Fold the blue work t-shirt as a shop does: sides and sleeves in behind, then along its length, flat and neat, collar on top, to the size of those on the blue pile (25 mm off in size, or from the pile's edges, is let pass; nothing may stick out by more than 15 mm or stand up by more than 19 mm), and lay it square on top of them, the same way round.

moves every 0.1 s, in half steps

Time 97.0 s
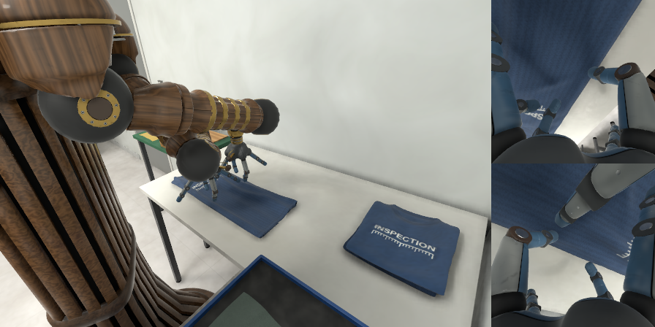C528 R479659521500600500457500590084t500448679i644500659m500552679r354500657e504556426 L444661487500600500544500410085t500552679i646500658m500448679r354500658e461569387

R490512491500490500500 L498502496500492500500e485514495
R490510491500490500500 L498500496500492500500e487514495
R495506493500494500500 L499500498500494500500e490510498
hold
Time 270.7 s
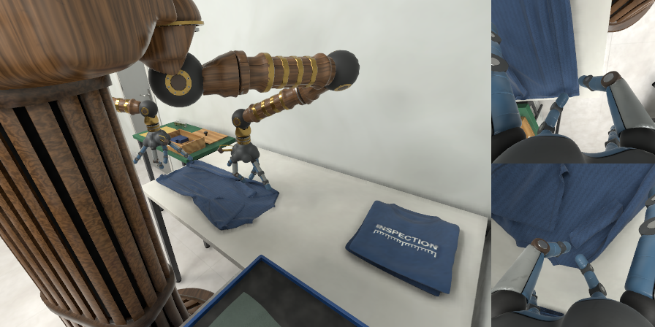C528 R489648489500600501579499562020t500480679i646500657m500520679r354500658e562529434 L381638528500600500495500400036t500528679i646500657m500472679r354500658e280543525

R516534428498484501500e512508460
R514540436498486501500e511514463
R513542443500488500500e507518469
R509542453500490500500
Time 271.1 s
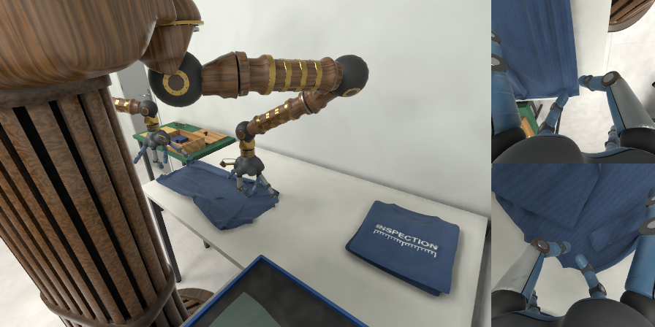C528 R492657476500600500572500570020t500480679i646500657m500520679r354500658e565532425 L381638528500600500495500400036t500528679i646500657m500472679r354500658e280543525

R509540464
R505540476499498498500
R504540483
R504538490500500500500e496522502
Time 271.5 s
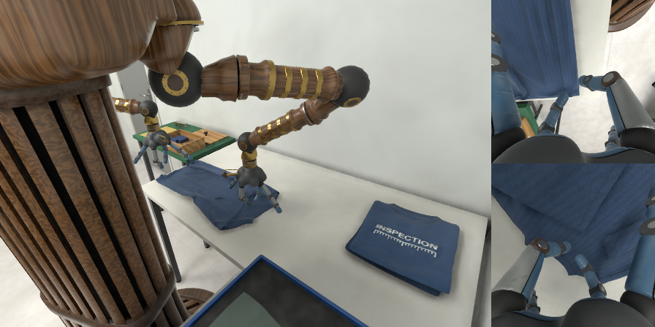C528 R493665471500600500571500571020t500480679i646500657m500520679r354500658e565538421 L381638528500600500495500400036t500528679i646500657m500472679r354500658e280543525

R503534492
R500520496
R498506496
hold
hold
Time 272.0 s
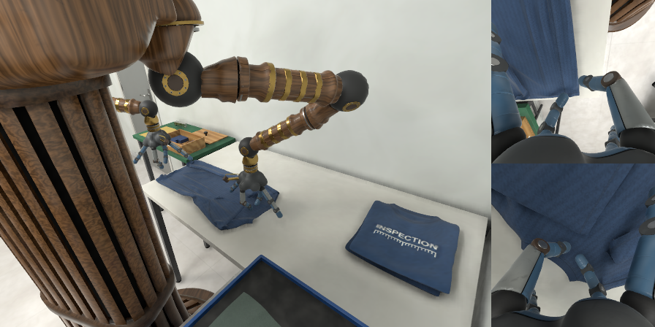C528 R494670470500600500571500571020t500480679i646500657m500520679r354500658e564541421 L381638528500600500495500400036t500528679i646500657m500472679r354500658e280543525

hold
hold
hold
R498500501
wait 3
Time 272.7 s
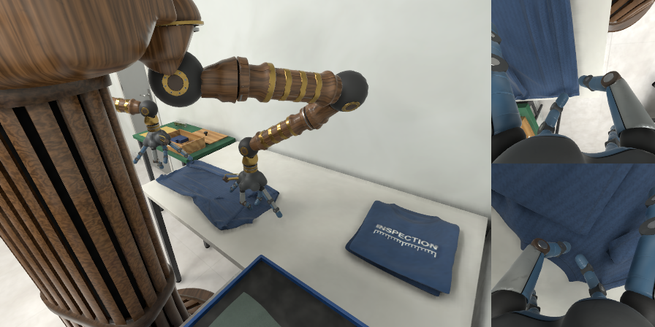C528 R493670471500600500571500571020t500480679i646500657m500520679r354500658e564541421 L381638528500600500495500400036t500528679i646500657m500472679r354500658e280543525

R507498491
R514498481
R520498476
R524500475e508502458
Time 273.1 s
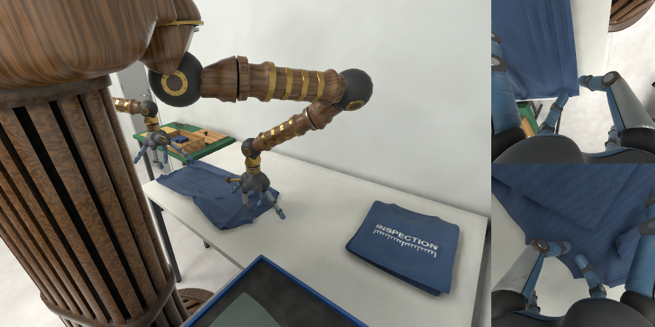C528 R497670467500600500571500571020t500480679i646500657m500520679r354500658e565540417 L381638528500600500495500400036t500528679i646500657m500472679r354500658e280543525

R527500471e508512440
R528500469e505506446
R529498471e507490456
R529498471e505496450
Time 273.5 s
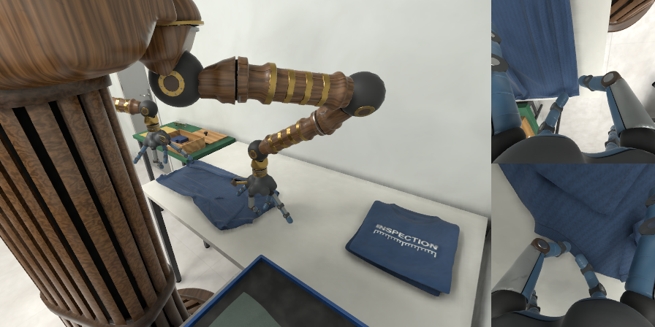C528 R503670461500600500571500571020t500480679i646500657m500520679r354500658e567540405 L381638528500600500495500400036t500528679i646500657m500472679r354500658e280543525

R527498471e502508438
R523500473e500508448
R520500476e499504461
R516500480e500502468
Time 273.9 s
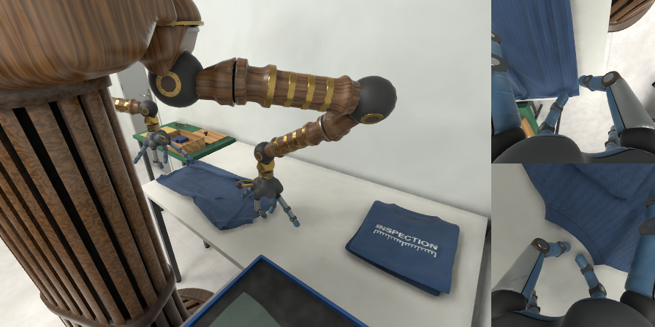C528 R509670455500600500571500571020t500480679i646500657m500520679r354500658e567541393 L381638528500600500495500400036t500528679i646500657m500472679r354500658e280543525

R508498488e498504484
Re498504496
hold
hold
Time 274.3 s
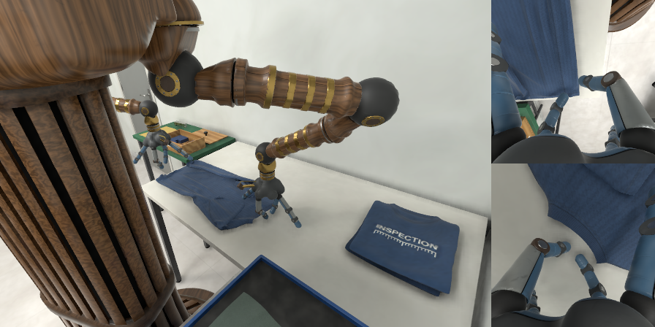C528 R509670454500600500571500571020t500480679i646500657m500520679r354500658e567541389 L382638528500600500495500400036t500528679i646500657m500472679r354500658e280543525

R490488508
R481478517
R474478522
R468486528
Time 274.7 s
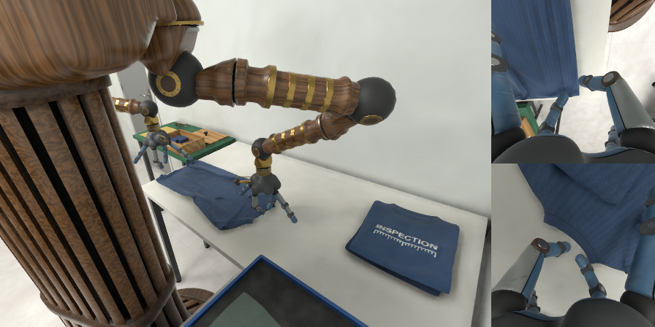C528 R505666459500600500571500571020t500480679i646500657m500520679r354500658e567541393 L382638528500600500495500400036t500528679i646500657m500472679r354500658e280543525

R463494535
R458498539e493526557
R462504533
R468510528
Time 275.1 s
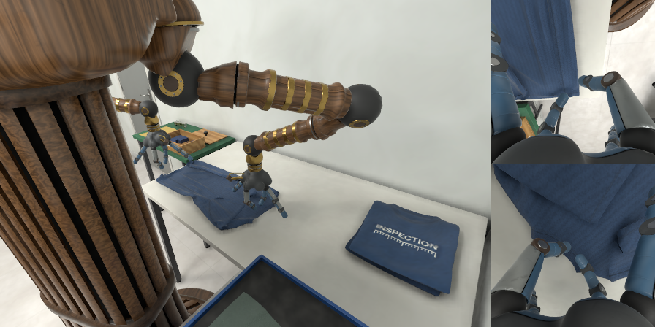C528 R497667467500600500571500571020t500480679i646500657m500520679r354500658e566547403 L381638528500600500495500400036t500528679i646500657m500472679r354500658e280543525

R478520520
R485526511
R491518504
hold
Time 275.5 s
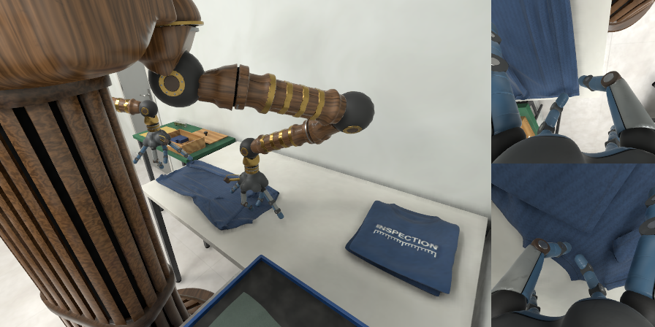C528 R495670469500600500571500571018t500481678i646500657m500519678r354500658e564552407 L381638528500600500495500400036t500528679i646500657m500472679r354500658e280543525

hold
Rt500498501
R501504497
R507504491t500497502
R515504483m501502502
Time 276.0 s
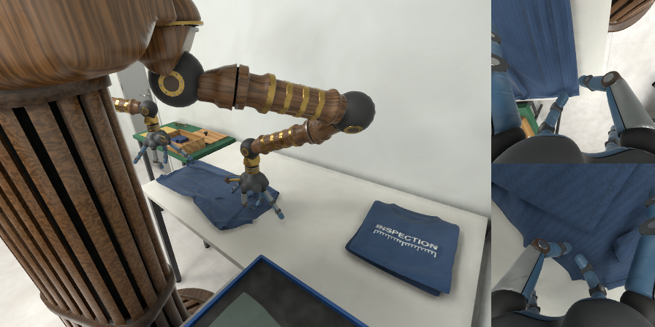C528 R495670469500600500571500571017t500482678i646500657m501518678r354500658e564552407 L381638528500600500495500400036t500528679i646500657m500472679r354500658e280543525

R521504478
R528504473m499503502e506482478
R530504468t500497502
R532504467t500496502m498504502
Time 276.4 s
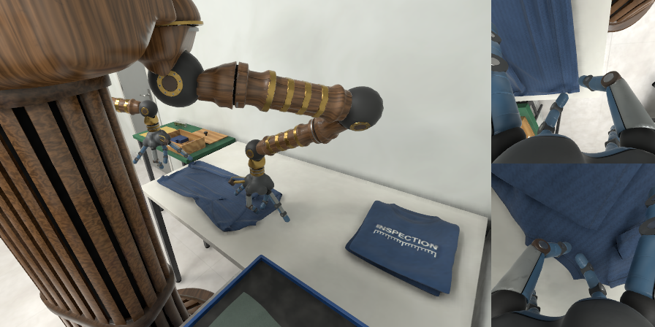C528 R501670463500600500571500571017t500481678i646500657m502518679r354500658e565548401 L381638528500600500495500400036t500528679i646500657m500472679r354500658e280543525

R534504466m498504502
R534504466m497504502
R532506467
R528506469
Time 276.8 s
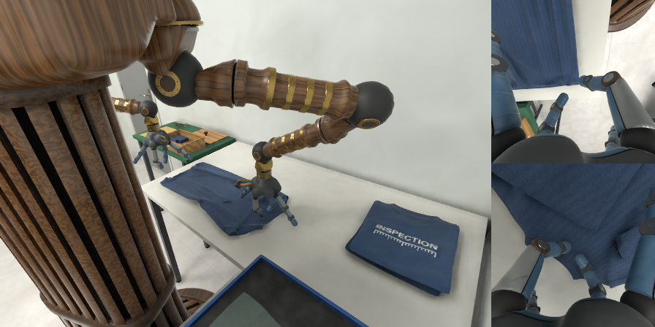C528 R507670457500600500571500571019t500480679i646500657m501519679r354500658e566544393 L381638528500600500495500400036t500528679i646500657m500472679r354500658e280543525

R525506472e503482481
R519506479
R512506486m498504501
hold
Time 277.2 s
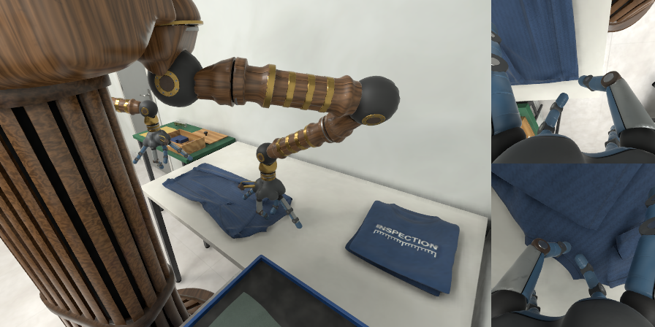C528 R510670454500600500571500571019t500481679i646500657m500520679r354500658e567541389 L381638528500600500495500400036t500528679i646500657m500472679r354500658e280543525

hold
Rt500496502
hold
R504504494t500494502m498506502 Lt500498500m500501500
R503492497t500488502m498511502 L499504503500494500500t500498499i499500501m500503499
R499478498t500487502m499512502 L500510504500488500500t500499500m500501500
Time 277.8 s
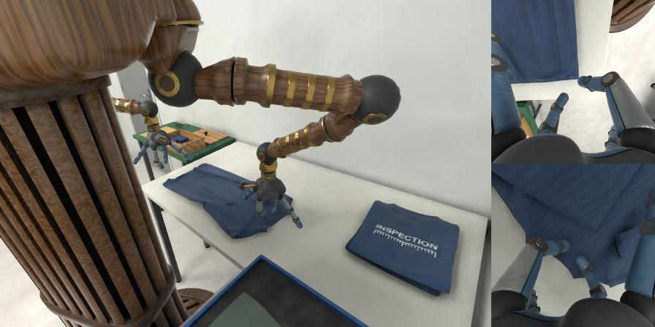C528 R510670454500600500571500571028t500476680i646500657m498524680r354500658e567540389 L381638528500600500497500400034t500526679i646500657m500473679r354500658e280543525

R496464502t500492500m501506500 L499514507500482500500t500498499m500503499
R494458507t500501499m502499499 L499516509500476500500t500494497i495500504m500509496r503500503
R492458516t500504499 L500520511500474500500t500499500i500500499m500501500r500500499
R490460528t500504499m501497499 L499522513502472499500t500498499i498500502m500504498r501500501
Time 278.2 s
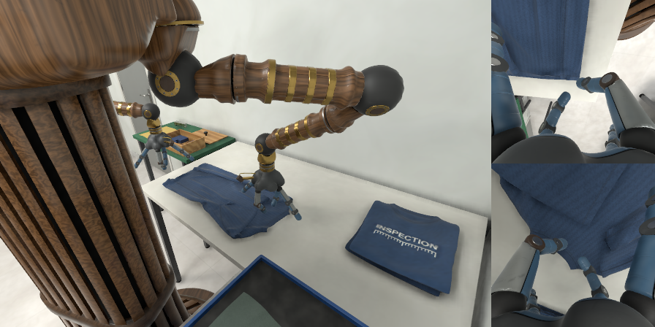C528 R509660456500600500571500571037t500471680i646500657m500528679r354500658e568535389 L382643531500600500516500401025t500523677i643500660m500478677r356500659e280548524

R494464544e504478546 L500522515502472499500t500504502i503500497m500495502r498500498
R495468554e503480555 L500522515500470500500m500497502
R496476558t500501500e500490556 L500522515500470500500
R497486555m500499500 L499522513502472499500r498500498
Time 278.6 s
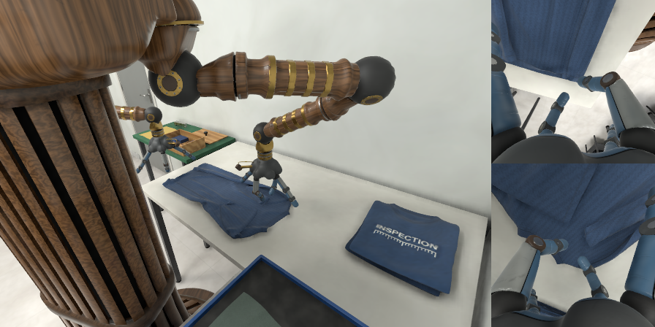C528 R509655467500600500571500571035t500473679i646500657m500528679r354500658e568531400 L382647534500600499536499407031t500526678i645500658m500475679r357500660e281555522

R497492551 L498520512502472499500e504522494
R498496546 L499518509500474500500r496500496e507518497
R497498540 L499516509500478500500
R499500533 L500514506502482499500
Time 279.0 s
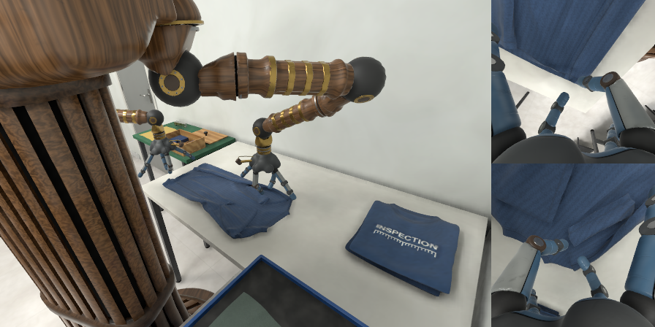C528 R509654478500600500571500571034t500473679i646500657m500527679r354500658e568532408 L382652537500600499555499417032t500526679i646500657m500474679r357500660e282559521

R498500522 L499508503502490499500r496500496
L498502501r497500497
hold
L499498498500500500500
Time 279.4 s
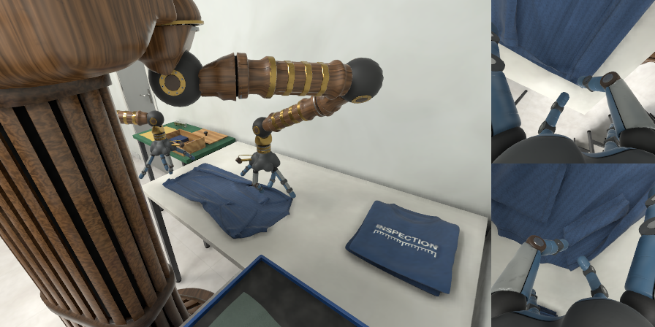C528 R509654480500600500571500571034t500473679i646500657m500527679r354500658e567533411 L382653538500600500557500418032t500526679i646500657m500474679r357500661e282561520

Rt500502500m500498500 Lt500499500m500501500
R492500497502498499500t500503499m500496499 L505500496500512500500t500498499i500500501m500504498r497500497
R487500495504496498500t500508496i496500504m500488495r504500504 L512500493500528500500t500499500m500501500r496500497
R484502494503494497500t500501500i501500500m500499500r499500500 L517500493500536500500r497500497
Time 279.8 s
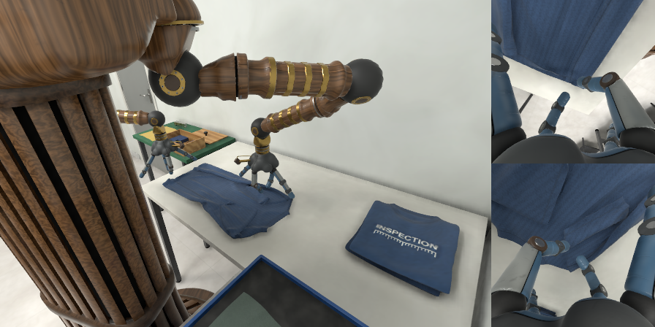C528 R507654480501600502569498572022t500478677i645500659m500520677r355500659e567533410 L384653537500600500546500411029t500525678i646500657m500476678r357500660e283560521

R485502495503494497500t500505498i497500502m500493497r503500502 L518502492500536500500r496500496e523484523
R485504495503496497500t500497502i501500499m500504502r499500498 L516504491500536500500r498500498e523482523
R485504495503496497500t500501500m500498500r499500499 L516502491500536500500e519484520
R485506495504494498500t500504498i501500499m500493497r499500499 L515502494500536500500i500500499e520488518
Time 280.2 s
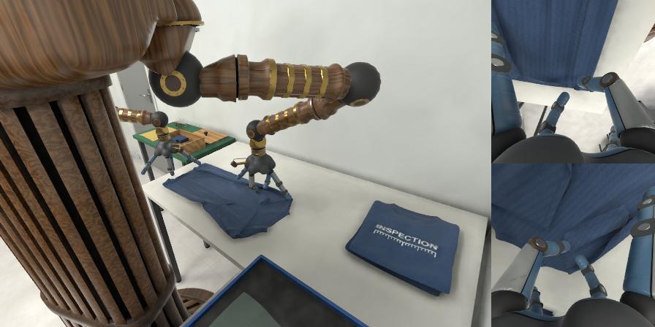C528 R504655480503600504566495575022t500478678i643500661m500520677r359500662e567535412 L388654535500600500519500402030t500525679i646500658m500476679r354500657e288556526

R487506495504494498500t500499501i505500496m500502502r497500497 L514504492500536500500e520486518
R490508496503496497500m500504502r495500496 L512506493499536498500i501500499e520486516
R490508496503496497500i505500496r495500496 L512508493499536498500e519490514
R488508496503496497500r497500497 L512508493502536499500e520488516
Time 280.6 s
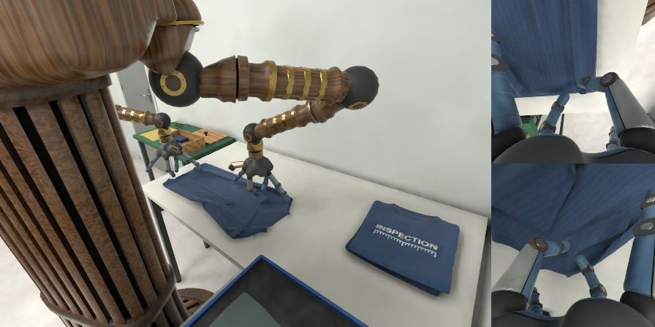C528 R502657479505600506563492577025t500477679i645500659m500522679r357500660e566537413 L391655534500600500491500400030t500525679i647500657m500476679r354500657e292553529

R488508496504494498500r496500496 L510508494502536499500
R490510496504494498500 L508508494500536500500
R491510495503496497500e498508510 L508508494500534500500
R492510497503496497500e496508512 L507508497500534500500
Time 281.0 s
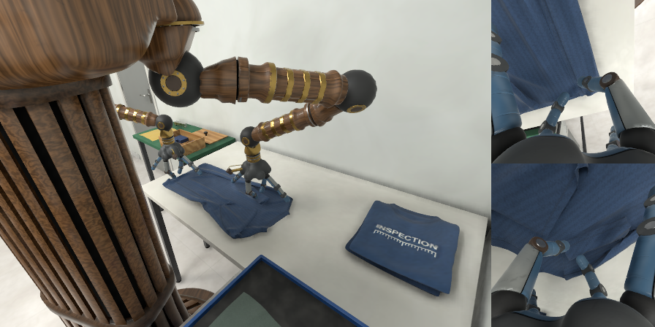C528 R500660479506599509560489579026t500477679i646500657m500522679r354500658e566540414 L394657533500600500464500407030t500525679i646500657m500476679r354500657e296551532

R492510497503494497500e498508510 L507510497500536500500
R494512496503494497500 L505512496500536500500
R495512498504496498500 L505512496500534500500
R497512497504498498500 L505512496500528500500
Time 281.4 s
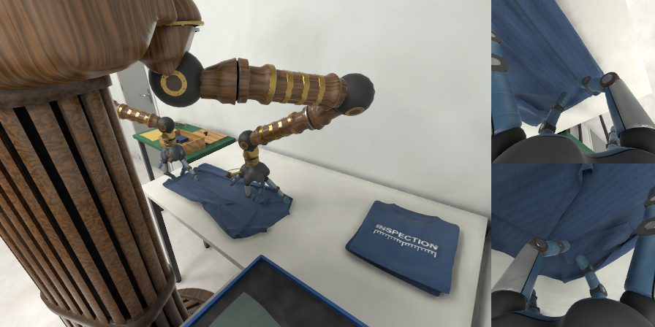C528 R499663478508599511557487581026t500477679i646500657m500523679r354500657e565542414 L395660533500600500441500419030t500525679i646500657m500476679r354500657e299548535

R497514497 L502516495500518500500
R497516497 L503522497499512498500
R497518497 L504526498499510498500e514510503
R497518499 L503528497500512500500e518506506
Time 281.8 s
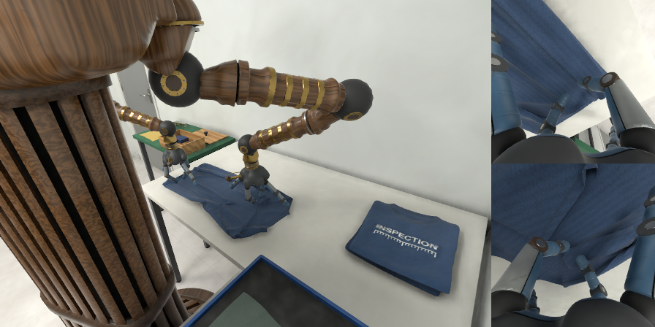C528 R499667478508599511557486581026t500477679i646500657m500523679r354500657e565545414 L396666532500600500433500426030t500525679i646500657m500476679r354500657e302550535

R497518499 L500530496500512500500
R497512499 L499520498
R498504496 L499506498502502499500
hold
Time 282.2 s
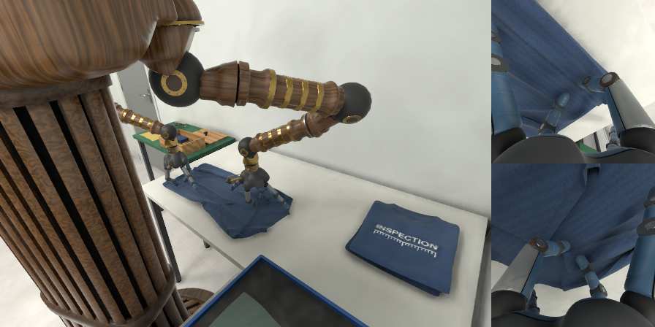C528 R499669478508599511557486581026t500477679i646500657m500523679r354500657e564548414 L396669532500600500429500429030t500525679i646500657m500476679r354500657e304551535

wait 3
L497500499
hold
L497500499
hold
hold
Rt500502500m500498500 Lt500499500m500502500
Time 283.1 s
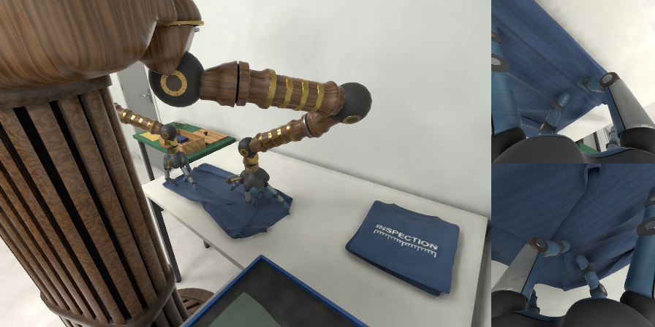C528 R499669478508599512557486581026t500477679i646500657m500523679r354500657e564548414 L396669532500600500429500429030t500525679i646500657m500476679r354500657e303551535

Rt500505500m500495500 Lt500496500m500505500
hold
Rt500505500m500495500 Lt500496500m500505500
Rt500505500m500494500 Lt500496500m500505500
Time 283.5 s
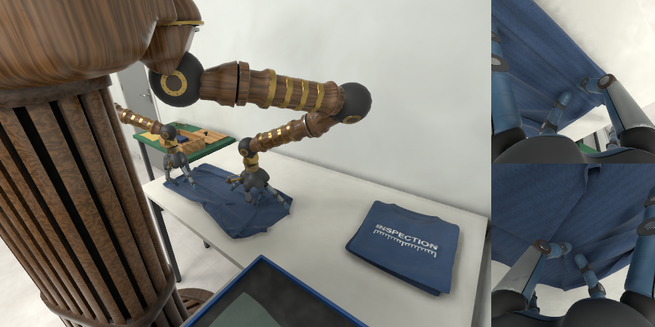C528 R499669478508599511557486581015t500483679i646500657m500518679r354500657e564548414 L396669532500600500429500429021t500521679i646500657m500481679r354500657e303551535

Rt500505500m500494500 Lt500496500m500505500
Rt500505500m500494500 Lt500495500m500506500
Rt500505500m500494499 Lt500495500m500506499
Rt500505500m500494499 Lt500495500m500506499
